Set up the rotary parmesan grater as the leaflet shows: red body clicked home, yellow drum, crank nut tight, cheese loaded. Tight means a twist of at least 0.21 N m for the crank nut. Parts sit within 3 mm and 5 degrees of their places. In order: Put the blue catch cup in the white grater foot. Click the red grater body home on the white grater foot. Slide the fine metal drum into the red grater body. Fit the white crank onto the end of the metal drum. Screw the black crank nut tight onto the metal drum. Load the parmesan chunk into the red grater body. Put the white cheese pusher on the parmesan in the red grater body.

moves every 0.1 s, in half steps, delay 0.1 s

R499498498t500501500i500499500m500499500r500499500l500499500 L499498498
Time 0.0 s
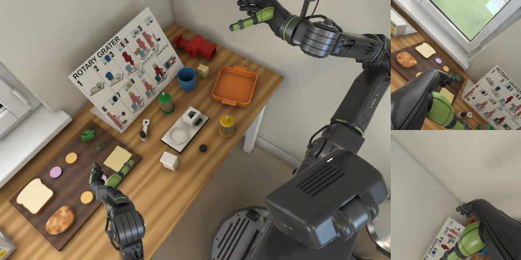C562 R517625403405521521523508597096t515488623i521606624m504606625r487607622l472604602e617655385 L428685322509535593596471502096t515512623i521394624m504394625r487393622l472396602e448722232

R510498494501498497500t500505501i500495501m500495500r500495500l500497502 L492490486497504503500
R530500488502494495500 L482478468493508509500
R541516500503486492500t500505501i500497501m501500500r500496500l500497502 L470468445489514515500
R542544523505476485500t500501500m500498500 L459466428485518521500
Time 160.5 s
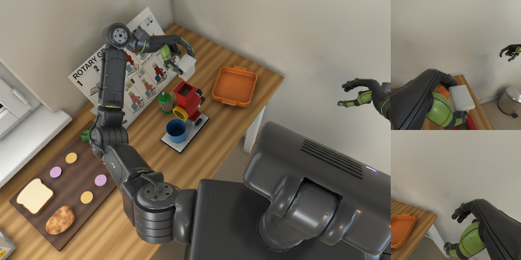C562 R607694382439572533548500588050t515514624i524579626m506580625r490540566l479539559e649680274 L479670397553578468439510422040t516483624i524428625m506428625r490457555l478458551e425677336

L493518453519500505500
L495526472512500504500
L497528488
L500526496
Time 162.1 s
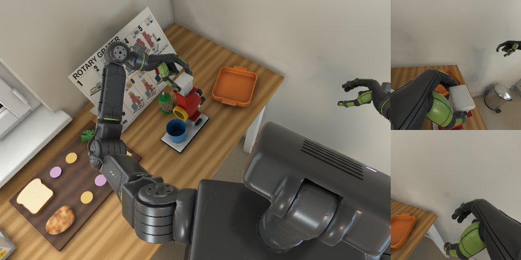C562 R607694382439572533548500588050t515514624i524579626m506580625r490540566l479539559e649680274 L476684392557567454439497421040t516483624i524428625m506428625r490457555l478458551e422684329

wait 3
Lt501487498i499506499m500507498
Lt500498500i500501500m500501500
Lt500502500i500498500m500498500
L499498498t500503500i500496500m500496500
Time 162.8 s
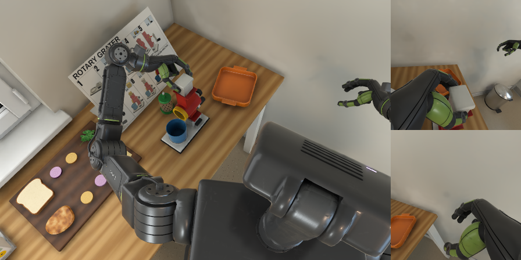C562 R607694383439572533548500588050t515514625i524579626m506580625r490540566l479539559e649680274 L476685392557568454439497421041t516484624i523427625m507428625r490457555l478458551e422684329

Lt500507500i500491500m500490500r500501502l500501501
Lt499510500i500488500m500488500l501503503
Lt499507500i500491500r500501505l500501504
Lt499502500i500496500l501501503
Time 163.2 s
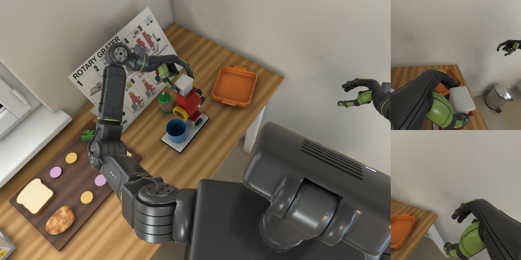C562 R607694383439572533548500588050t515514625i524579626m506580625r490540566l479539559e649680274 L476685392557568454439497421058t516491625i523418625m507419625r490458557l478460552e422684329

Lt500499500r500501507l501500506
Lt500498500r500501505
Lr500502503
Lr500500502
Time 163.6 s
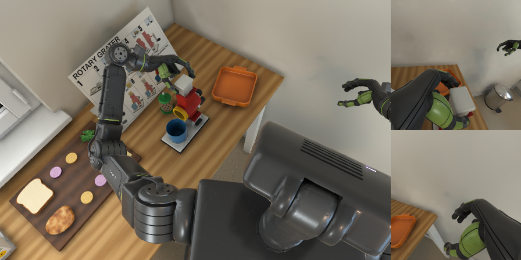C562 R607694383439572533548500588050t515514624i524579626m506580625r490540566l479539559e649680274 L476685392557568454439497421063t515493625i523414625m507414625r490459564l479461558e422684329

hold
hold
L488472507
L476444515500498500500
L458428513502490499500
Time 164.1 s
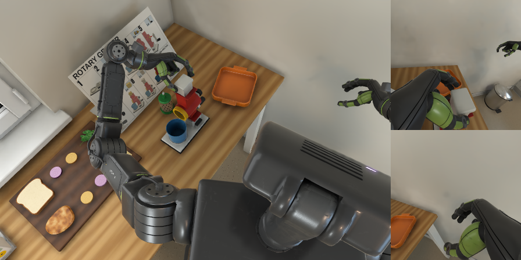C562 R607694382439572533548500588050t515514624i524579626m506580625r490540566l479539559e649680274 L474681393557567454439497421063t515492625i523414625m507414625r490459566l479461559e422683330

L445432504501482497500
L440460482500466494500
L443488461499452492500
L448508448500446494500e456550390
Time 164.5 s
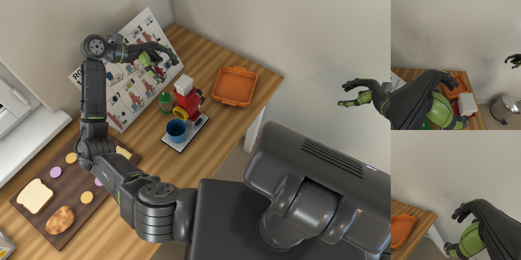C562 R607694383439572533548500588050t515514625i524579626m506580625r490540566l479539559e649680274 L463671393567566466456499410063t515492625i523414625m507414625r490459566l479461559e416678327

L454516443501444493500e477560388
L460524441501444491500e489560381
L461528438501446491500e505560383
L461536438499448492500e528566386
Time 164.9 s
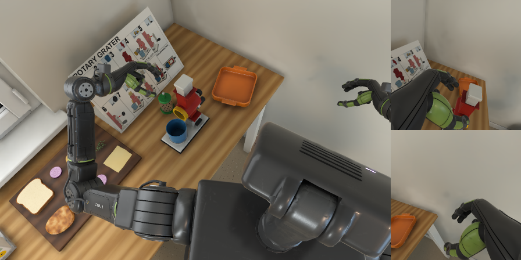C562 R607694382439572533548500588050t515514624i524579626m506580625r490540566l479539559e649680274 L453674382579561498497501400063t515492625i523414625m507414625r490459566l479461559e409690301

L462544436500448494500e547568389
L466546445500460496500
L471546456498474496500
L484530477499488498500
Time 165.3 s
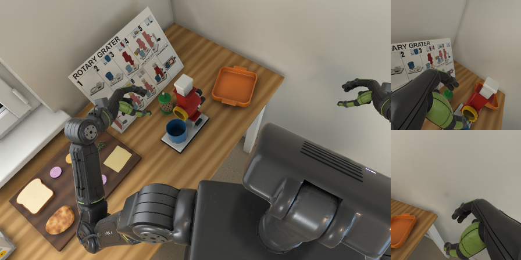C562 R607694382439572533548500588050t515514624i524579626m506580625r490540566l479539559e649680275 L445683371577558526532500405063t515492625i523414625m507414625r490459566l479461559e417703278

hold
L500502500
hold
hold
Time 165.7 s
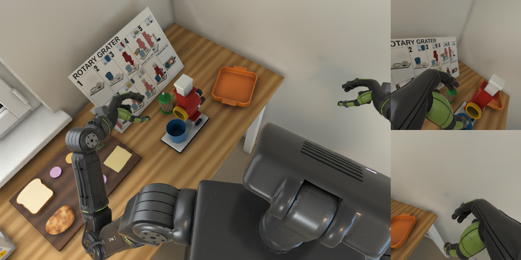C562 R607694382439572533548500588050t515514625i524579626m506580625r490540566l479539559e649680275 L443686369577557528535500406063t515492625i523414625m507414625r490459566l479461559e421706273

hold
L502500499
L503500501
hold
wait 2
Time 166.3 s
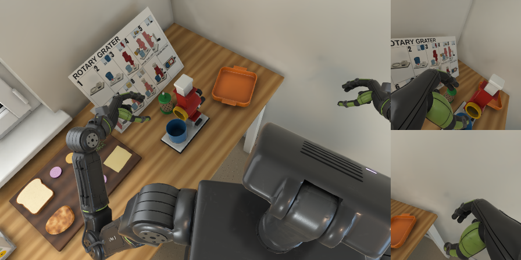C562 R607694382439572533548500588050t515514624i524579626m506580625r490540566l479539559e649680275 L444686369577558528535500406063t515492625i523414625m507414625r490459566l479461559e421706273

hold
hold
hold
hold
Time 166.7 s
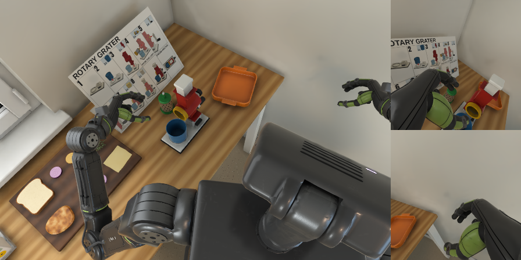C562 R607694382439572533548500588050t515514624i524579626m506580625r490540566l479539559e649680275 L444686369577558528535500406063t515492625i523414625m507414625r490459566l479461559e421706273

hold
hold
hold
hold
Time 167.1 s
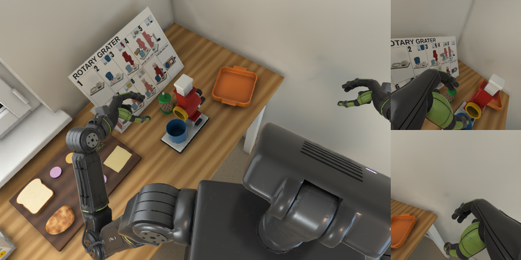C562 R607694382439572533548500588050t515514625i524579626m506580625r490540566l479539559e649680275 L444686369577558528535500406063t515492625i523414625m507414625r490459566l479461559e421706273

done
